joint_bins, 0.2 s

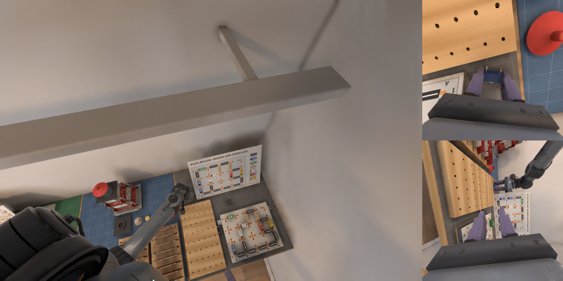R joints -38 25 -12 78 -51 30 58, 102 -130 125, 40 87 -30, 12 27 96, 30. L joints -19 -3 2 82 6 -63 13, 269 244 18, 0 0 -100, -37 93 0, 39. Torso joints 786. Base. Camera 216 35 1020, 42 26 -87, 54 -84 0

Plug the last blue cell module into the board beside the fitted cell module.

128 128 128 128 128 128 128 81 119 129 124 152 131 113 127 79 128 128 128 128
